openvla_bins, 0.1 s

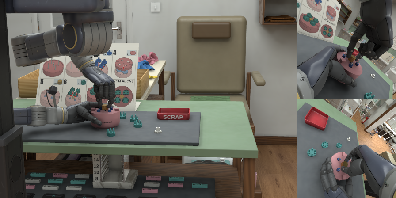R -156 17 1752, 1 98 21, 89 9 -45, 7, tips 15 32 125, 15 65 126, 7 43 74, -10 40 66, -21 39 59. L -156 59 1757, 94 28 -17, -27 39 -88, 96, tips 14 11 123, 21 -111 121, 4 -105 126, -12 -103 123, -28 -101 104. Base. Camera 485, -1 -98 -22

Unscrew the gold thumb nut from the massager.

128 128 128 128 128 128 0 128 128 128 128 128 128 128 128 128 128 128 128 128 128 128 128 128 128 128 128 128 235 128 128 128 128 128 128 128 128 128 128 128 128 128 128 128 128 128 128
